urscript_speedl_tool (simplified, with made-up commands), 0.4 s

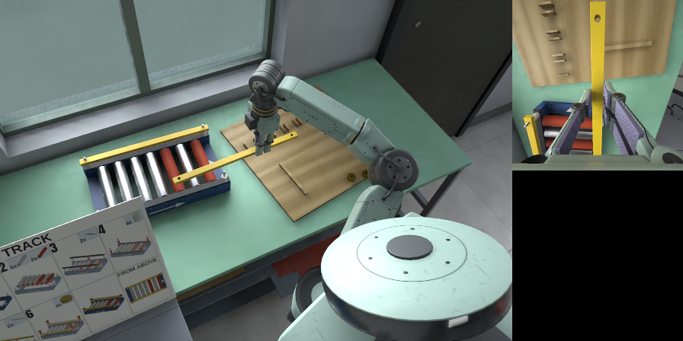R 62 943 760, 0 100 0, 47 0 -88, 17. Base. Camera 1083, 4 81 58, 100 -5 0

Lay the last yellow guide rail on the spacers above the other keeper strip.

speedl(in_tool([-0.233, -0.022, 0.004, 0.01, 0.01, 0.09]), a=5)
rq_move(237)
set_base([0.000, 0.000, 0.000])
